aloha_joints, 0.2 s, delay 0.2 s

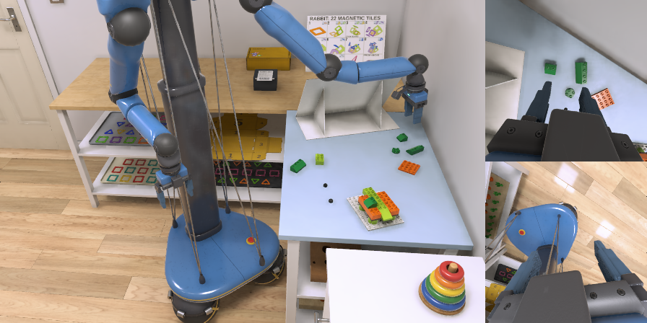R joints -2 -42 128 0 -86 2, 179 -211 815, 0 0 -100, 0 -100 0, 94. L joints 57 38 58 -2 -88 12, 405 722 899, 5 13 -99, 93 -36 0, 50. Torso joints 726. Base. Camera 1206 -566 1756, -68 42 -60, 55 83 -5
[0.986, 0.661, 1.008, -0.030, -1.533, 0.216, 0.53, -0.034, -0.732, 2.237, 0.000, -1.505, 0.034, 1.00, 0.726, 0.000, 0.000, 0.000]

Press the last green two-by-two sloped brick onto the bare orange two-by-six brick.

[0.983, 0.662, 1.006, -0.032, -1.532, 0.219, 0.53, -0.027, -0.727, 2.234, 0.001, -1.509, 0.027, 1.00, 0.726, -0.028, 0.024, 0.001]
